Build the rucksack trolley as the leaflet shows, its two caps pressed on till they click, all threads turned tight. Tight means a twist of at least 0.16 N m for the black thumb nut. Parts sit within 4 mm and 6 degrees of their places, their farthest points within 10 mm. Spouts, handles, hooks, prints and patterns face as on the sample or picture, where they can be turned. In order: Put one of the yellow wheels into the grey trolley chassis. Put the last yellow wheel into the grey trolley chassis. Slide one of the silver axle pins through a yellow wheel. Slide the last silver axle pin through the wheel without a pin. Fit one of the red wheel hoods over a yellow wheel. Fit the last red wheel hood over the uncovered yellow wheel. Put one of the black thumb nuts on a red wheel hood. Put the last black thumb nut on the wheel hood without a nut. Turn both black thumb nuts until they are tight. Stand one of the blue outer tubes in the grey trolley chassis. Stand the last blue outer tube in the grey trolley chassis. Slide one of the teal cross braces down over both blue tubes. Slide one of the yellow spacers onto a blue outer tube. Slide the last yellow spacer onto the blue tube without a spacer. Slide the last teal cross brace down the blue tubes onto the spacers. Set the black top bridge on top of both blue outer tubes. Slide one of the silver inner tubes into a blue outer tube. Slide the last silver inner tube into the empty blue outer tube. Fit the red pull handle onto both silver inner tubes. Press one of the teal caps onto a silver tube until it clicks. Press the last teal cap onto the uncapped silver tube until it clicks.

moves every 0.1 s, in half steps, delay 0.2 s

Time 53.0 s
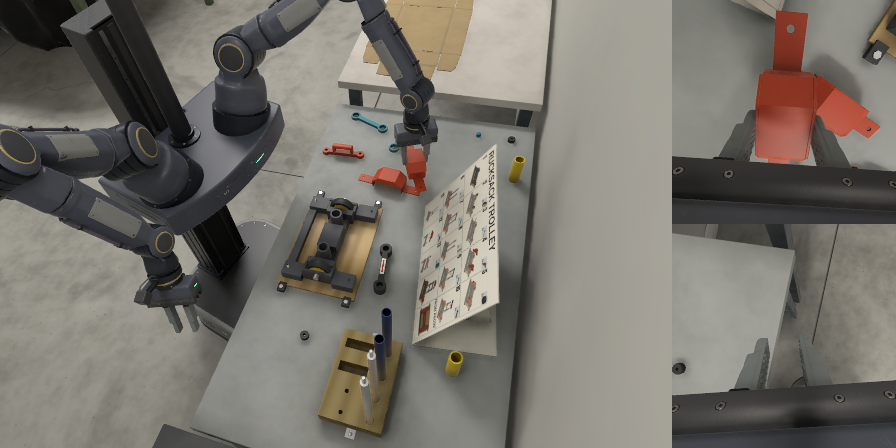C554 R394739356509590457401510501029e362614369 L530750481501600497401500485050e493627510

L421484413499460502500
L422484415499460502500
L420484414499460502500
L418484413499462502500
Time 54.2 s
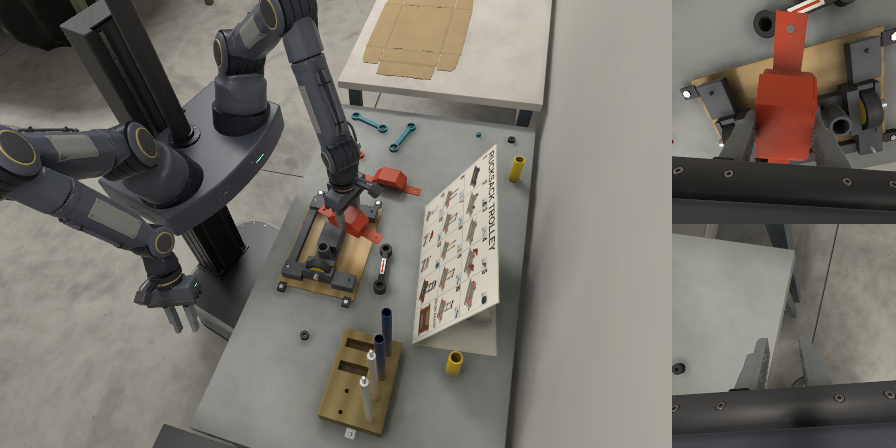C554 R394739356509590457401510501029e362614369 L484743428501600498442499419050e464617466

L430526422502470501500
L440542433500476500500
L458554454499482502500
L479552476
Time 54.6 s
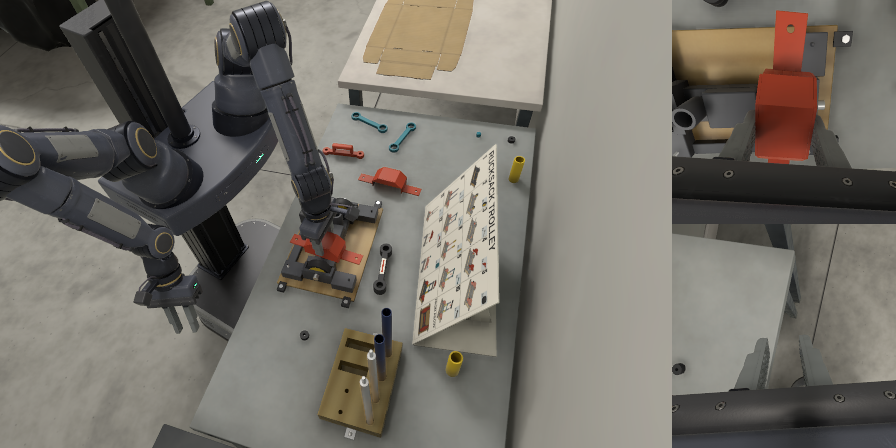C554 R394739355509590457401510501029e362614369 L467747409501600500464500407050e447625450

L492532494498496499500
L497512501
hold
hold
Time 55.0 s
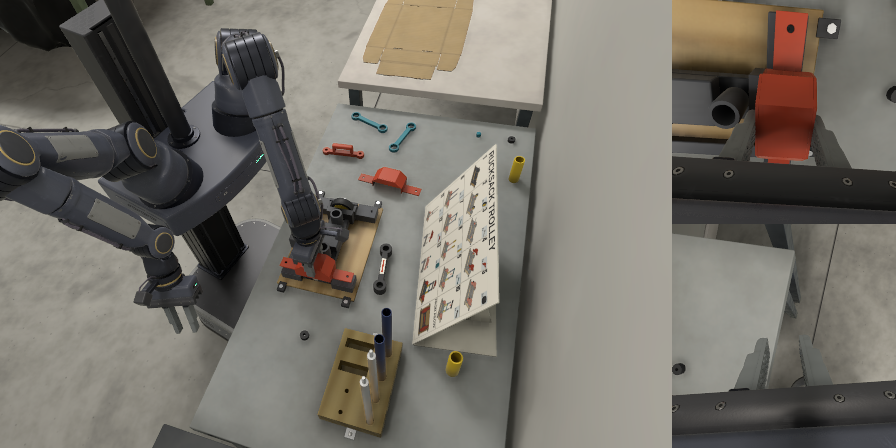C554 R394739356509590457401510501029e362614369 L462756404501600499470500405050e445632445

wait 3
L501498503
hold
hold
L501498503
hold
L501500503502500501500
L501504503
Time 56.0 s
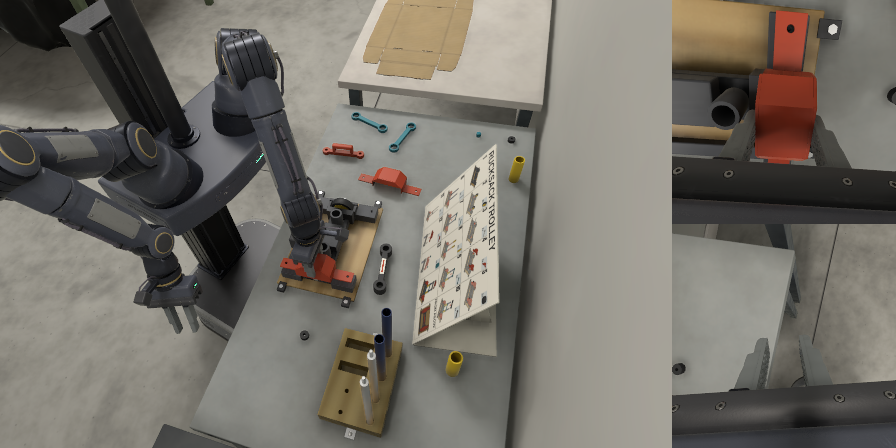C554 R394739356509590457401510501029e362614369 L463756404501600499470499405050e446632445

L503508504502498501500
L501512503
L501514503
L499514502
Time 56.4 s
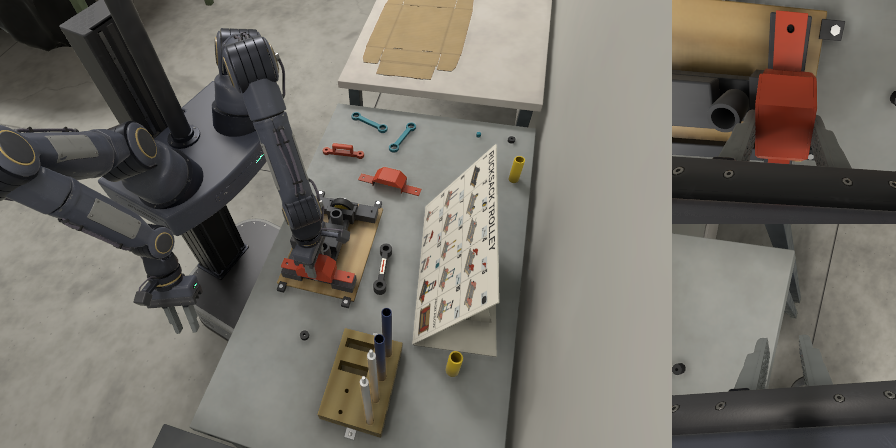C554 R394739356509590457401510501029e362614369 L463757404500600501470501404050e446633445

L499510502
L499508502
hold
L501502503
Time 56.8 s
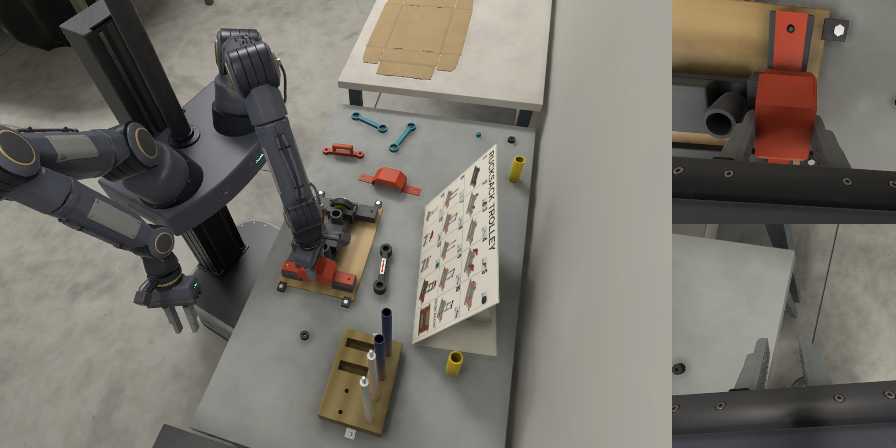C554 R394739356509590457401510501029e362614369 L463760404500600501470501404050e447635444

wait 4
L499500502500500500511
hold
hold
hold
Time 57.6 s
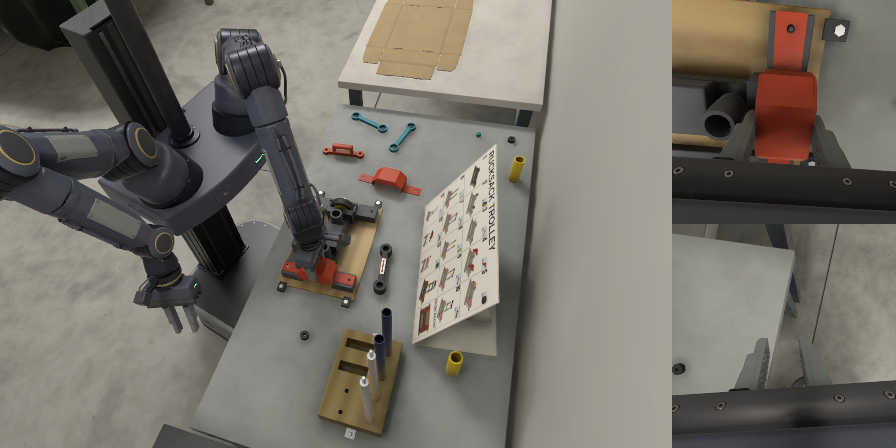C554 R394739356509590457401510501029e362614369 L463760404500600500470501404050e447636444

L498498504
hold
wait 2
L499474502
L500454504
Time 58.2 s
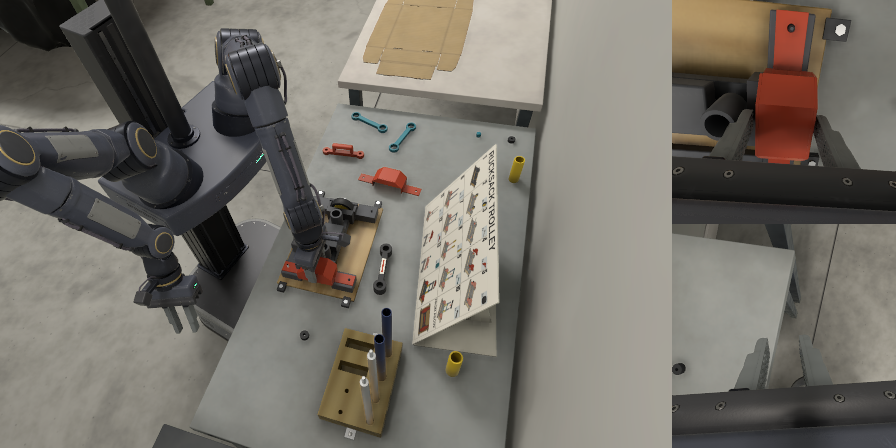C554 R394739356509590457401510501029e362614369 L463760404500600500470501404061e447636443

L505448512
L514460525
L531472549499502502500
L545482575
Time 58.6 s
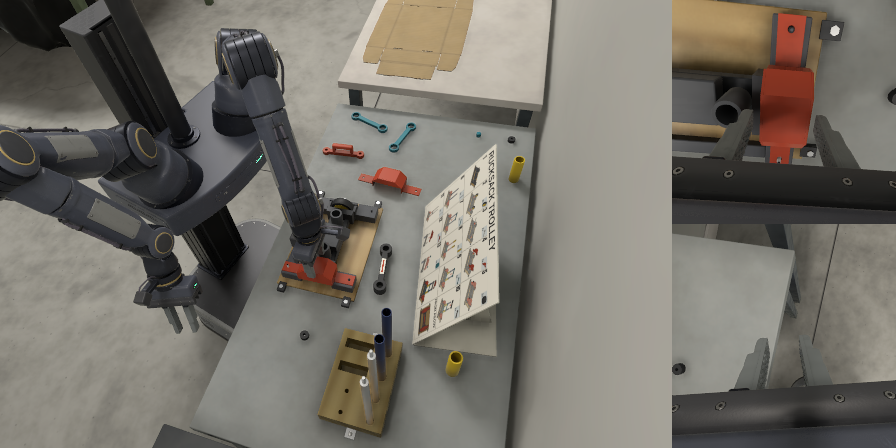C554 R394739356509590457401510501029e362614369 L464752406500600500470500404061e447628447

L555488591499504502500
L556492596
L558494597500504500500
L556498592500504500500
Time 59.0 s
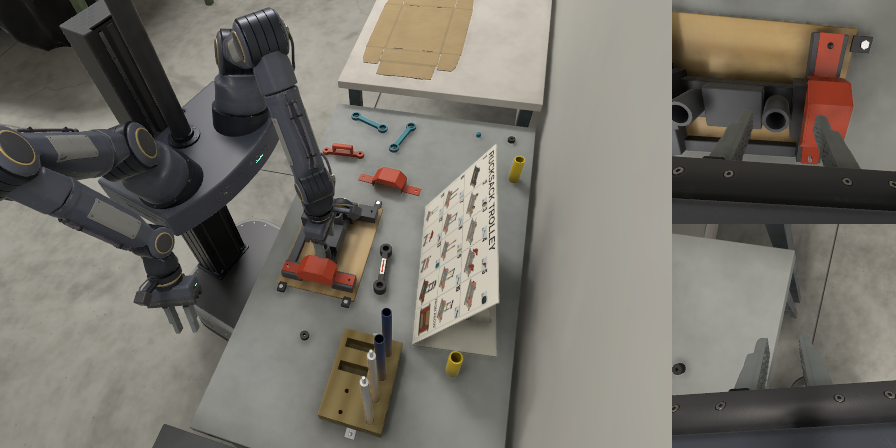C554 R394739356509590457401510501029e362614369 L471749418499600500469500405061e454623454

L558500593500504500500
L561502592502504501500
L561504592502504501500
L562508590500504500500
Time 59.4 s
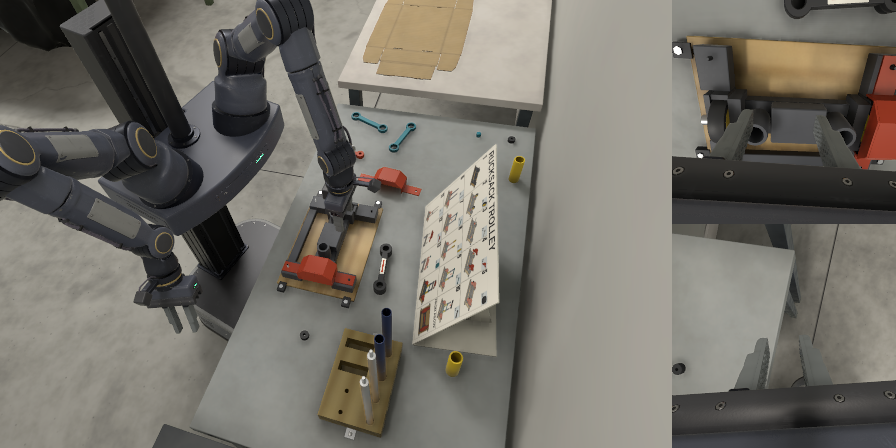C554 R394739356509590457401510501029e362614369 L485749439499600499466499406061e468619468

L563512588501504498500
L564514591501504498500
L560514589500504500500
L560514594500504500500
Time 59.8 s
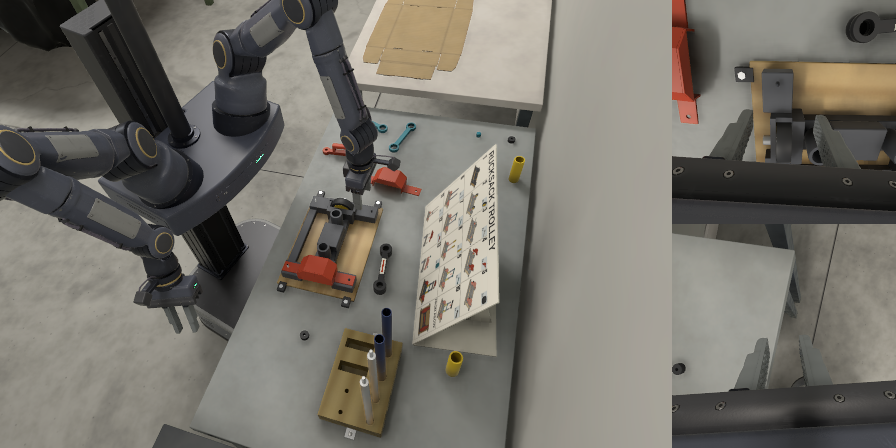C554 R394739356509590457401510501029e362614369 L498751457499600500463500407061e479620480

L556516593
L551518589501502498500
L542520575
L529522553
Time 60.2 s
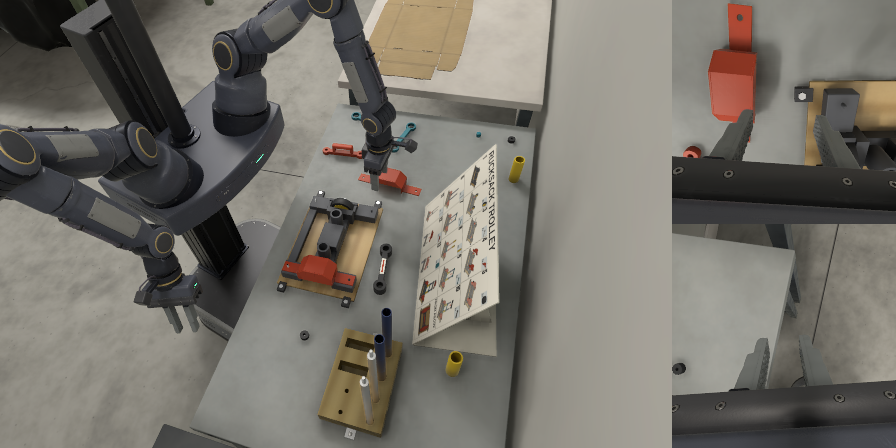C554 R394739356509590457401510501029e362614369 L509754474499600500461500408061e486622491

L515514528
hold
hold
L497498501
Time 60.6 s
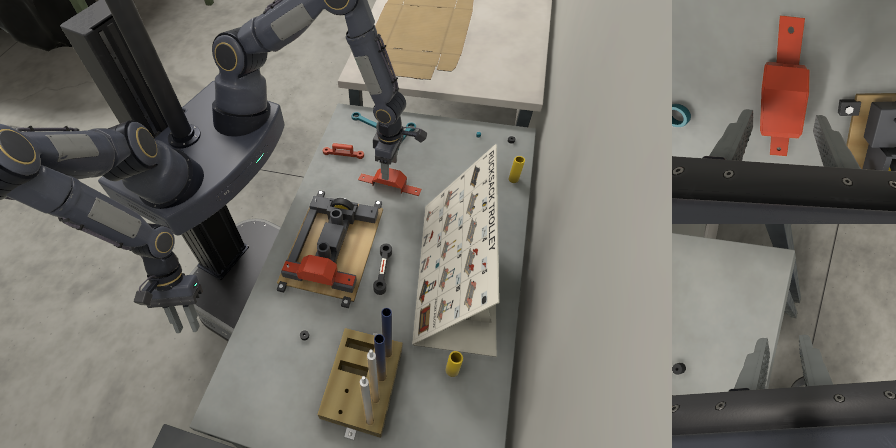C554 R394739356509590457401510501029e362614369 L516758486499600500460500408061e491626499

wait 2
L497500501
hold
L497500501500502500500
hold
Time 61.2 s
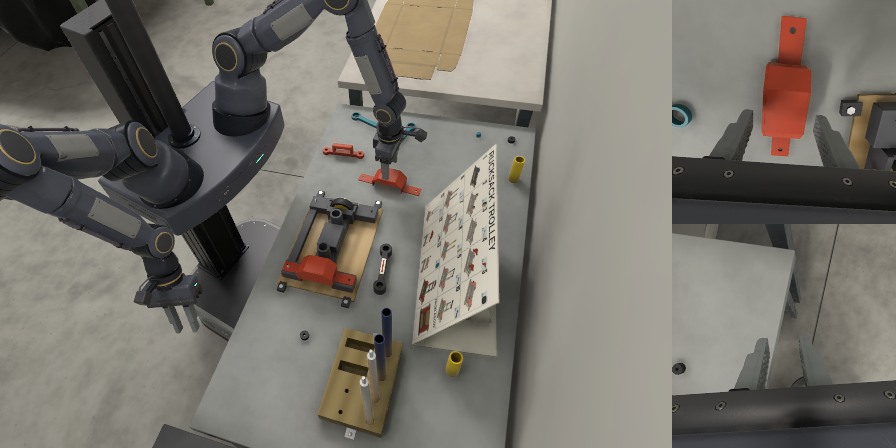C554 R394739356509590457401510501029e362614369 L515758486500600501460500408061e491626499

hold
L498522499498500499506
L498544499
L497552501498500499500
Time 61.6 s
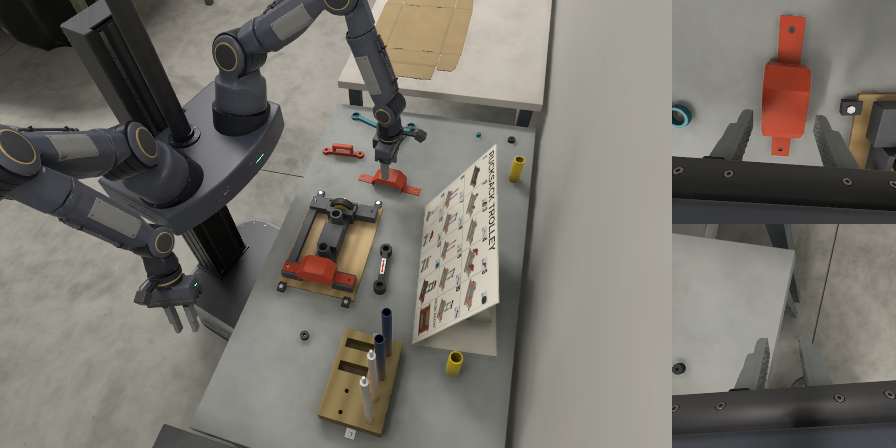C554 R394739356509590457401510501029e362614369 L515759485500600500460500409061e492627499

L500544500
L499526502
hold
hold
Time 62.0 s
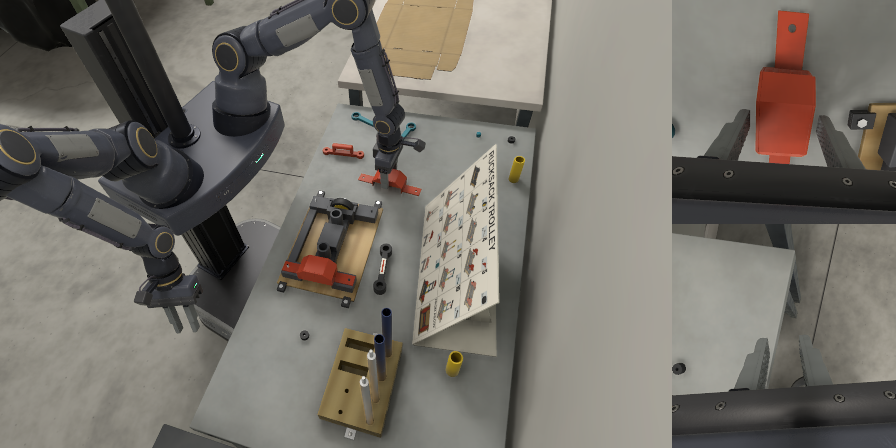C554 R394739356509590457401510501029e362614369 L515769485500600500460500409067e496635497

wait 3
L500500500500500500460
L500500500500500500460
L499498502500500500460
L499498502
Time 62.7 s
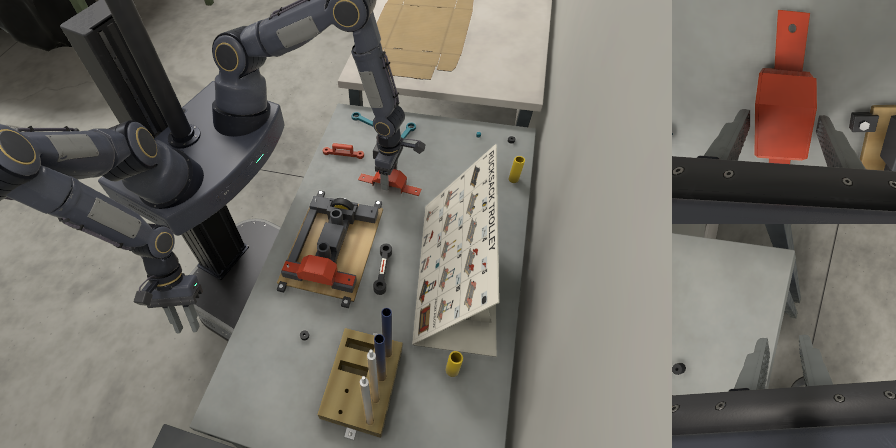C554 R394739356509590457401510501029e362614369 L515769485500600500460500409067e496635497

L499498502500500500460
L497500501500500500490
L497500501500500500490
L497500501500500500490
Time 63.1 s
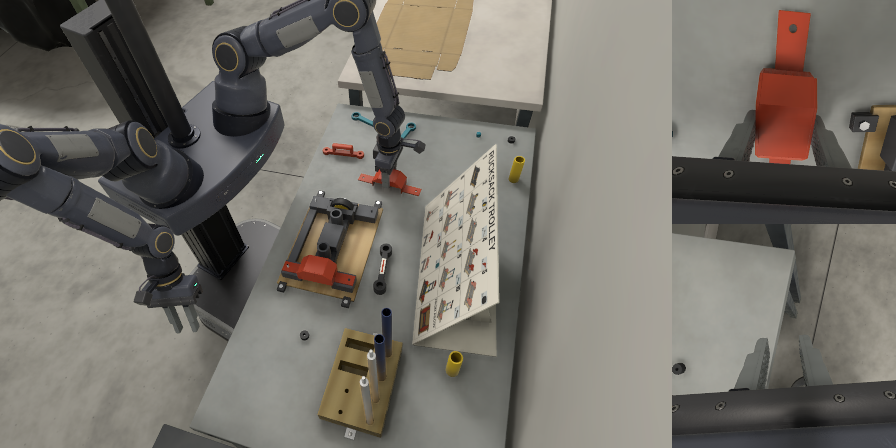C554 R394739356509590457401510501029e362614369 L515769485500600500460500409050e496635497

hold
hold
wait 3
R521508504501498503512 L498480499
R546518508504496505500 L492462494
